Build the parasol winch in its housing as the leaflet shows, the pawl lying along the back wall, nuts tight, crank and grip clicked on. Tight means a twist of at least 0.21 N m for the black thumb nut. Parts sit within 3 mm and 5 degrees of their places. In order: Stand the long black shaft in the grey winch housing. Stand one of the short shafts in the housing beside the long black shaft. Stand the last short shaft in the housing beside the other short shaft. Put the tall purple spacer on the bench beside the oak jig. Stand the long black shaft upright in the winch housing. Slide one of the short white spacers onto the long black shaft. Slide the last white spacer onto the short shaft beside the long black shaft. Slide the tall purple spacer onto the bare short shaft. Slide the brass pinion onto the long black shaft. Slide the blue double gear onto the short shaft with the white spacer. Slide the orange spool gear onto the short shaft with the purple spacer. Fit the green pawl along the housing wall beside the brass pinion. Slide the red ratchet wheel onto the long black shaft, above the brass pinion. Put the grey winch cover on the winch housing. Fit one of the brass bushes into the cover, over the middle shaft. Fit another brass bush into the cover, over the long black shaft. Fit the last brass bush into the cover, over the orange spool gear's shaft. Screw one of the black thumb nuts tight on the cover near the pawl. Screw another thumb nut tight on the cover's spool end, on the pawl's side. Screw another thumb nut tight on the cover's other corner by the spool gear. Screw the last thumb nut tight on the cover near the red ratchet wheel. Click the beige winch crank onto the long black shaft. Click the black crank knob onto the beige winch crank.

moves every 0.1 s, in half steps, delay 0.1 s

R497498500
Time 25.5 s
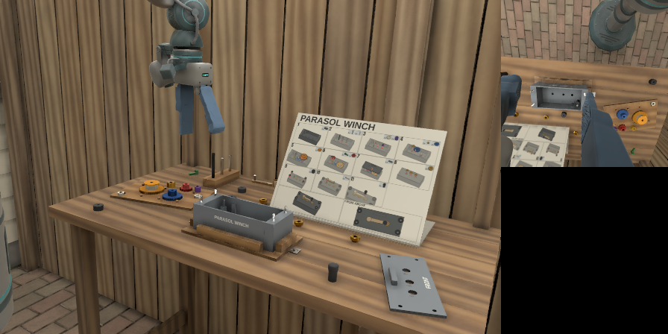C516 R465552501499600500428500569090e392439464

R497502500
R497514500e503518503
R497530500e501536502
R496544498e504548502
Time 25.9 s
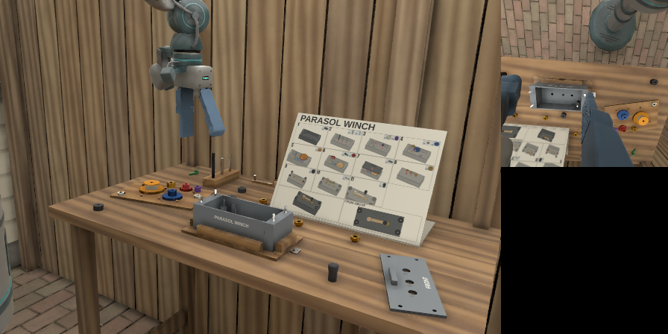C516 R465555501499600500428500569090e392440464

R497552500e507548505
R497546500e505544503
R497540500e503542503
R497536500e501542502
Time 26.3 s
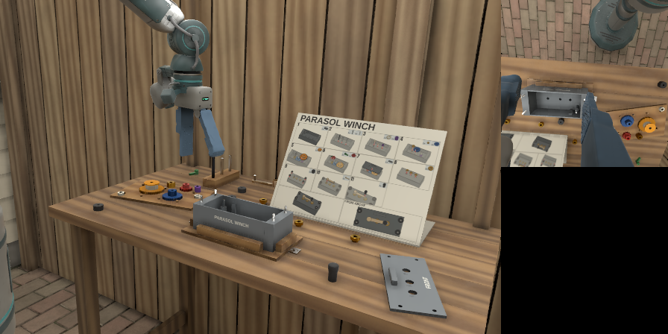C516 R465565501499600500428500569090e393450464

R497538500e501544502
R497536500e501544502
R497530500e500542500
R497516500e497530500
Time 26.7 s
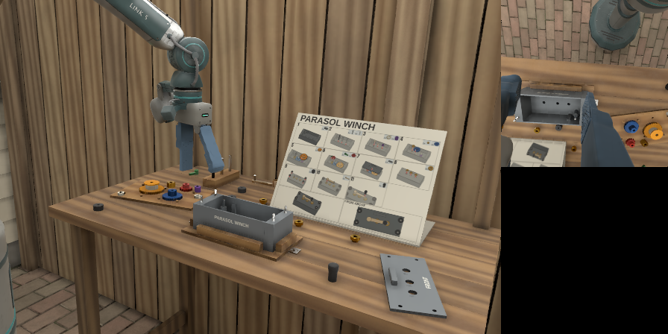C516 R465574501499600500428500569090e393459464

hold
hold
hold
hold
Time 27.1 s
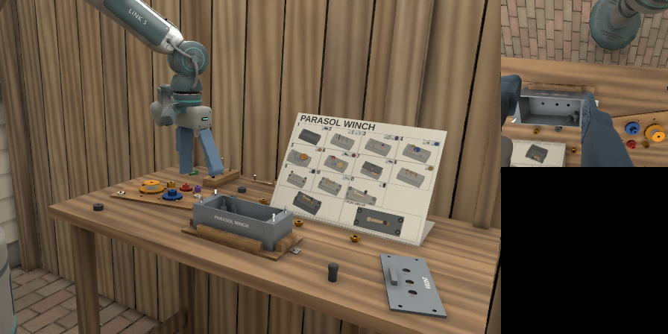C516 R465575501499600500428500569090e392463464

hold
B502498500
B508493500
B517486500
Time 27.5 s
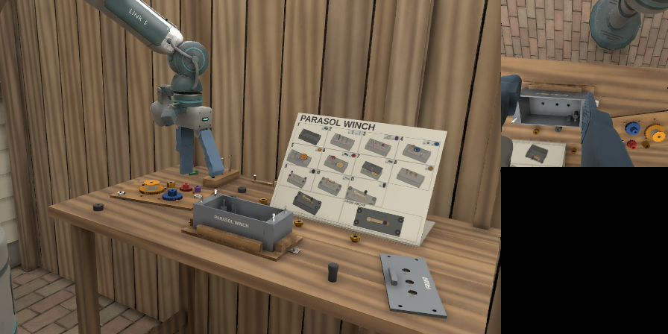C516 R466575501500600500428500569090e392463464

B525478500
B532471500
B538466499
B543462499
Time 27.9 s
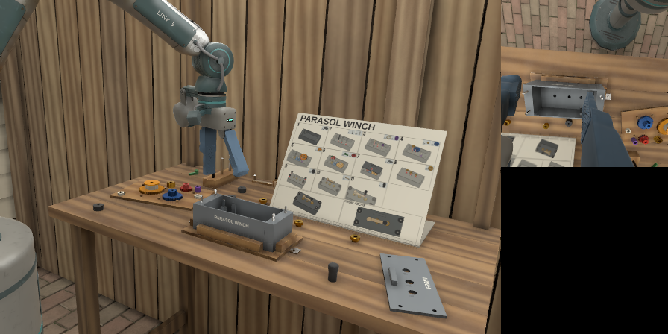C516 R481575503499600499428500569090e406463465

B547459500
B550456500
B551455499
B550456499
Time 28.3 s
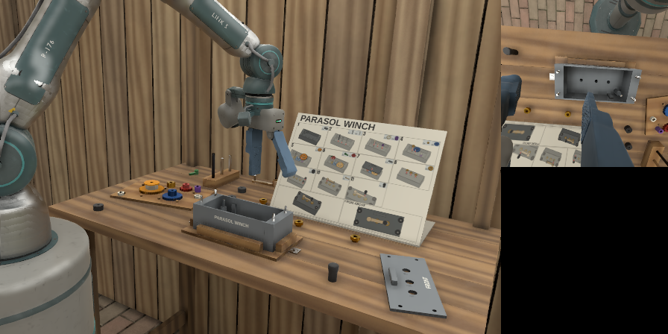C516 R509575505499600500428500569090e432463467

B548458500
B545461500
B541465499
B534470499
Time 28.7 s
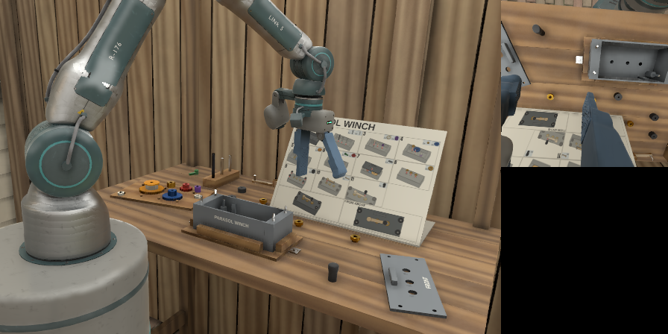C516 R536575507499600500428500569090e460463469

B527476500
B520482500
B512490500
hold
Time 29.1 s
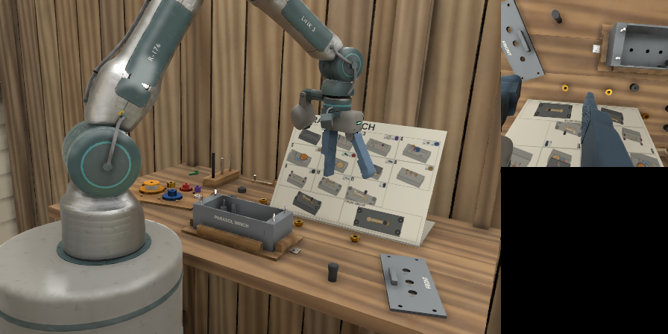C516 R550575508499600500428500569090e476462471

hold
hold
hold
R492500512500500500460
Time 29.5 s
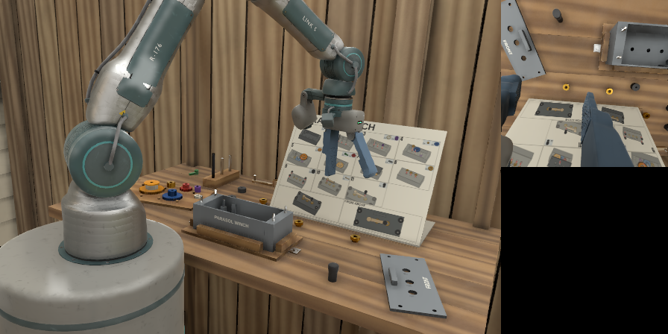C516 R550575508499600500428500569090e477462471

R476500527500500500460
R458500549500498500460
R443502569500496500460
R436504580500498500472
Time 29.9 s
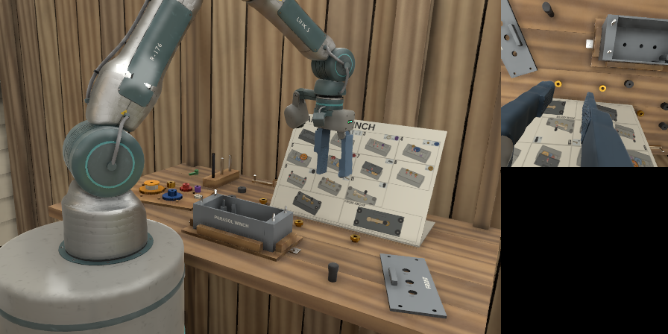C516 R545576516499600499427500569043e475462473

R433506582502498499500
R433506582
R433506582501496502500
R433506582501496502500
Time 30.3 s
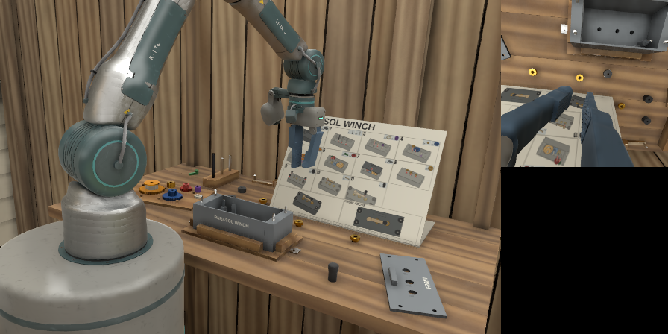C516 R530578534500600499426501568022e470462480

R433506582
R433504582503498500500
R434504581
R434506581501496502500
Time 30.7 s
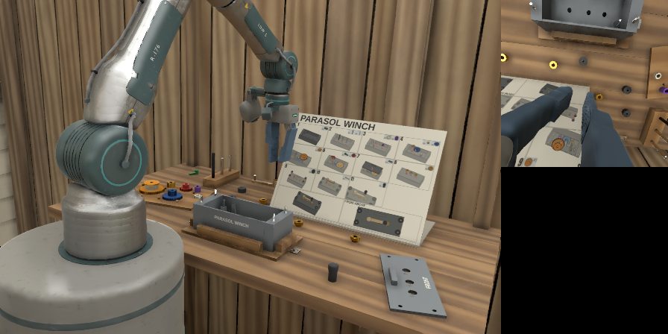C516 R516579552500600499425501566022e466464488

R434506581
R436504583
R434504581503498500500
R434506581503496500500
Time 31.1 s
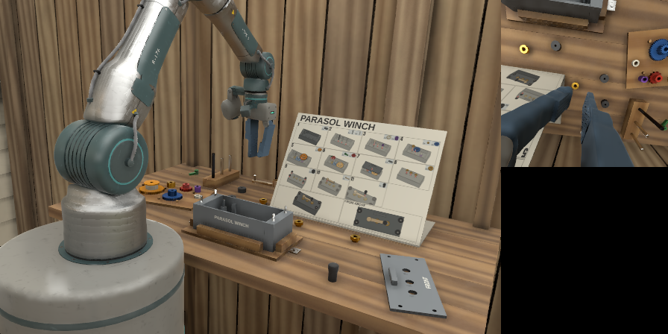C516 R502581570500600499424501565022e462467498

R434506581
R436506580501496502500
R436504580
R436504580503498500500
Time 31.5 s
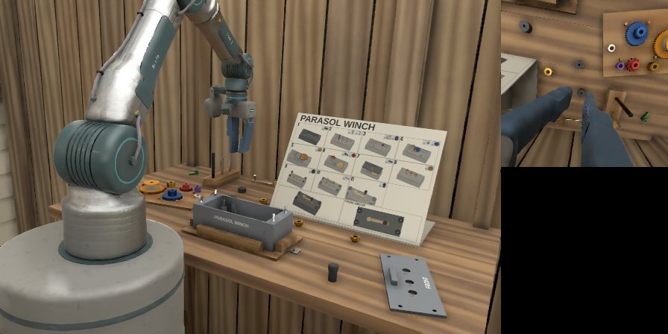C516 R488583588500600499422501563022e458473508

R437504579503498500500
R444504571503496500500
R452504559
R467500539
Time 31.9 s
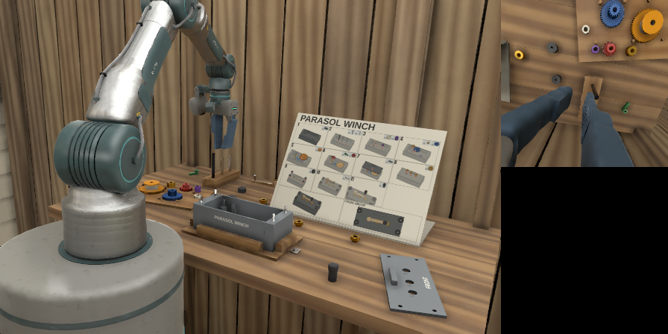C516 R475584605501600499421501561022e453480519

R481498521
R491498508
hold
hold
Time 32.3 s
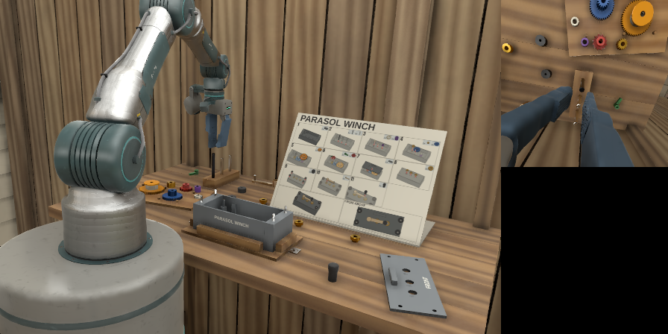C516 R471585609500600500421500561022e451484523

hold
hold
R500496497
R502494496
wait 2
R499496496
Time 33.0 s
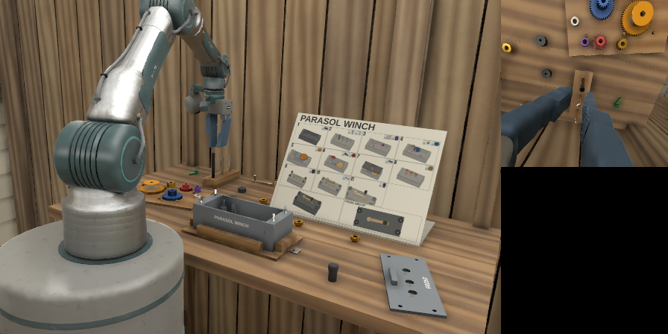C516 R472584609500600500421500561022e451484523

hold
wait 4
R498506491500494500500
R494518487500490500500
R493530485500492500500
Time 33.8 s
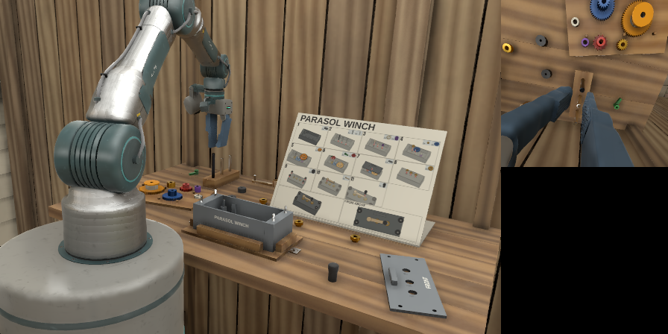C516 R471585609500600500420500560022e451483522

R494538489500496500500
R498540494
R500538497
R500528497
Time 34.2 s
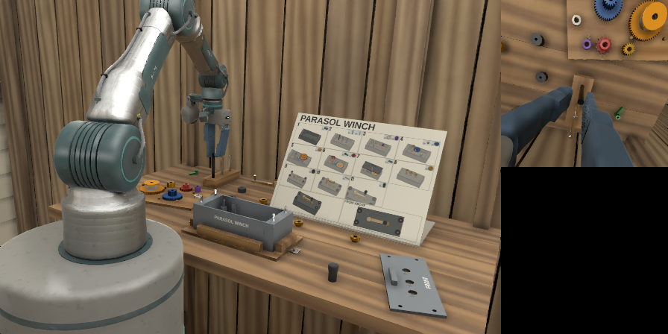C516 R470593607500600500418500557022e451485524

R500520497
hold
hold
R500496497501500502478
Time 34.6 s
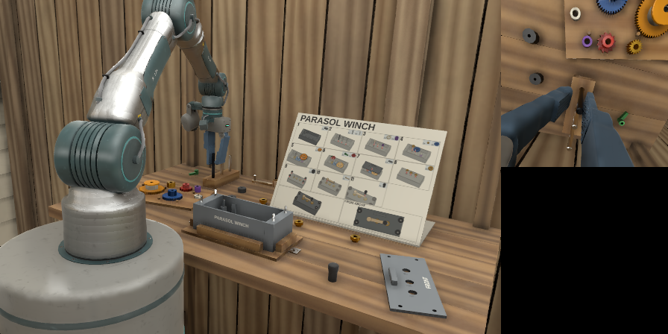C516 R470598607500600500418500557022e451487525

hold
R500498497500500500500
hold
hold
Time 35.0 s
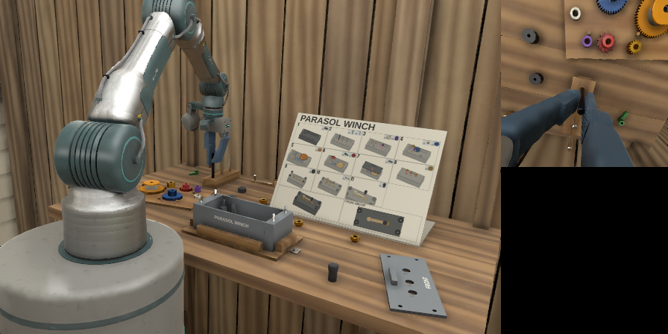C516 R470598607500600500418500557009e452487525

hold
R500484497
R500468497
R499452496
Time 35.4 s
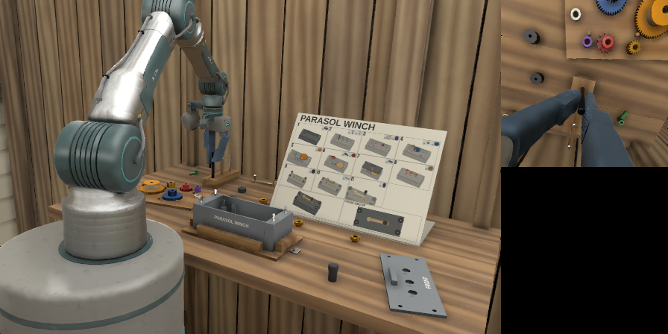C516 R470597607500600500418500557008e451487525

R499442496
R501424494
R501412489
R505414465
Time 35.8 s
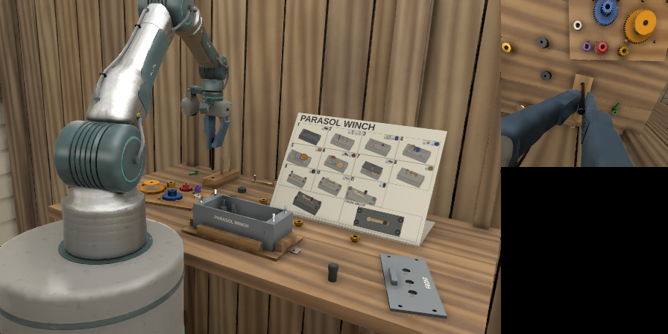C516 R470583606500600500418500557008e451482521

R510426438
R512442416
R513454405
R517464399
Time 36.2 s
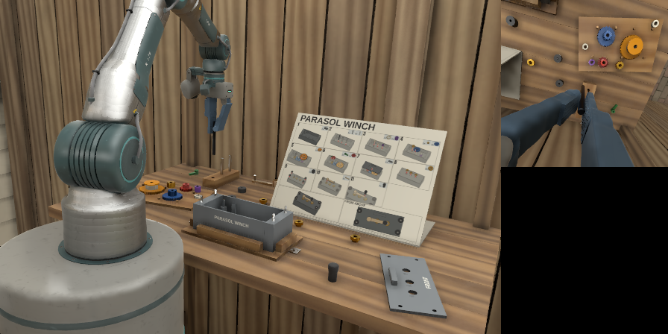C516 R472569593500600501418499557008e449471508

R515468398497498500500
R517474397
R518478395
R520486394
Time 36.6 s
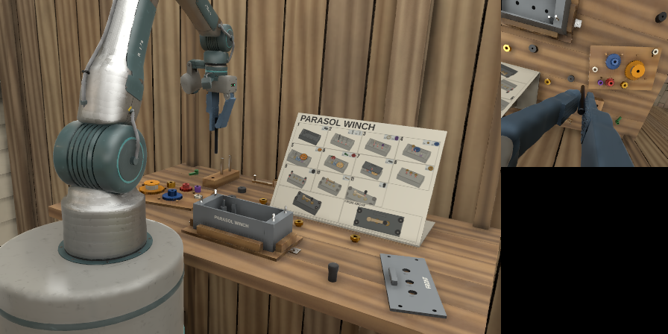C516 R476563571500600500417500556008e448460491

R522490393
R523494394
R523498394
R523504394
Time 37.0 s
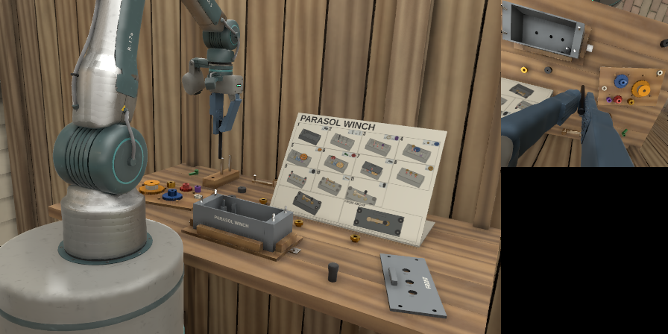C516 R481561549499600501417499556008e445454474

R524510396
R522526400
R521544408
R517566425
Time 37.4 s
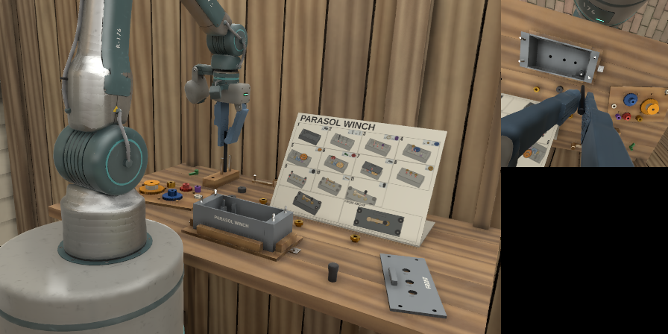C516 R485566527499600501417499556008e441451461

R512580444
R506582467
R503574482
R501552492
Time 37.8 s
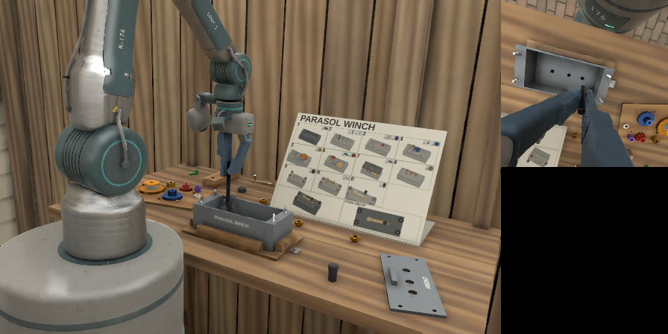C516 R488583517499600500417500556008e445452463

R497530497
R497512497
hold
hold
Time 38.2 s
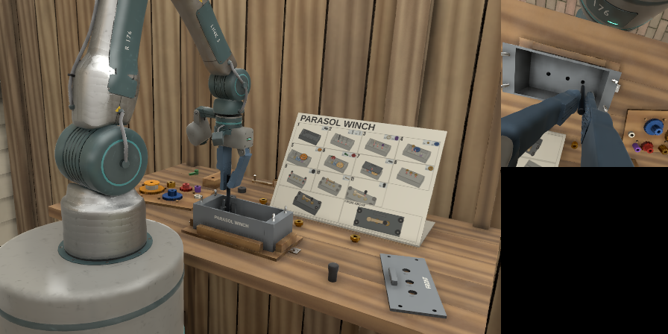C516 R488589517500600500417500556008e449453468

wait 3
R498498501
hold
R497498500
hold
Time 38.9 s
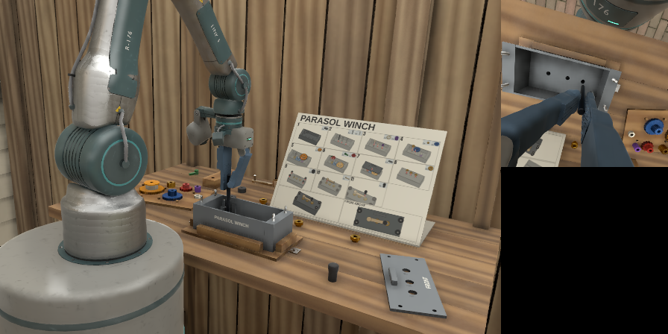C516 R488589517500600500417500556008e449453468

hold
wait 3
R498502491
R497508484502500499500
R496512485
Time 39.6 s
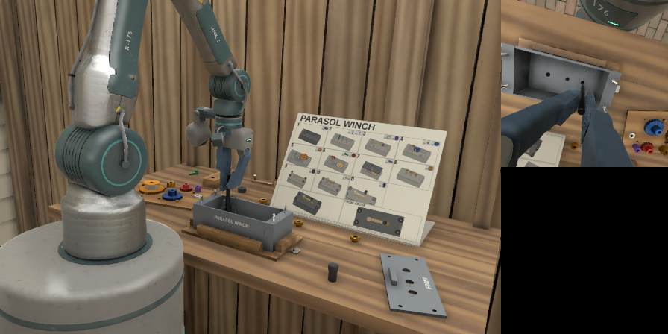C516 R487590516500600500417500556008e449453468

R497512490
R498512494
R499510498
R499506498
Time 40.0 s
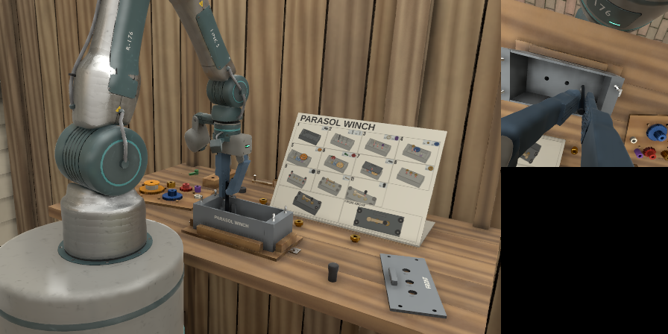C516 R487593514500600500417500556008e450453468

hold
hold
hold
R499504498
R499510498
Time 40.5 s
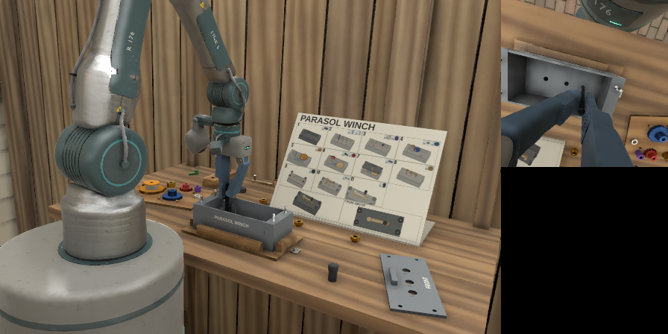C516 R487594514500600500417500556008e450454469

R499512498
R499510498500500500510
hold
hold
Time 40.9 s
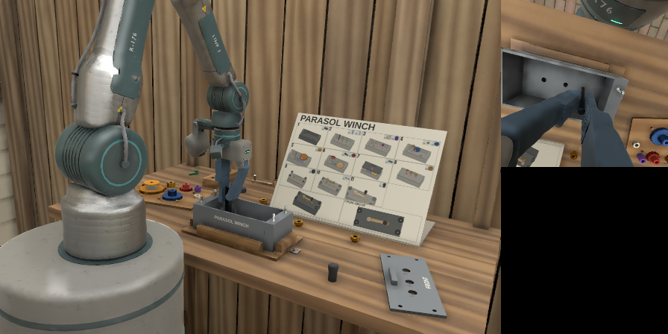C516 R487596514500600500417500556011e452454471

hold
hold
hold
R497482500
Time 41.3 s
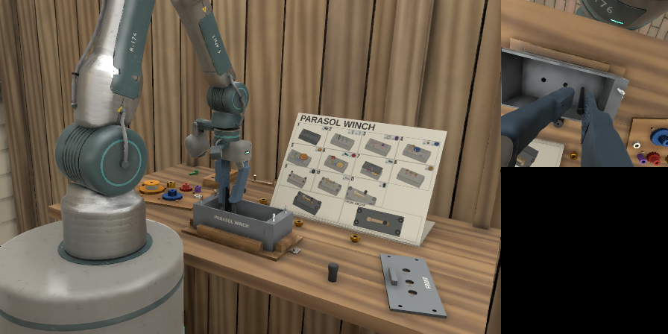C516 R487596514500600500417500556019e452454471

R496462501
R495436504
R497422513500500500503
R496438539
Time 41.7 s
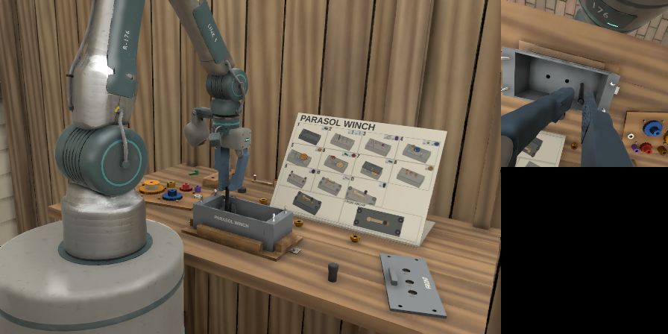C516 R487587515500600500417500556019e447452466

R492468570500498500500
R492496596
R491506607
R491510610
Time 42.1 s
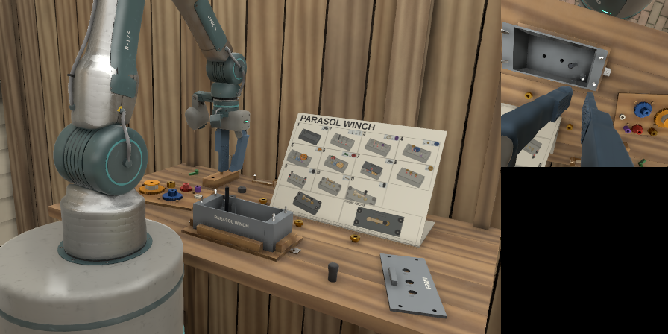C516 R485581532501600500417501555022e447453469

R490510608
R490512608501498502500
R491512610
R491512610
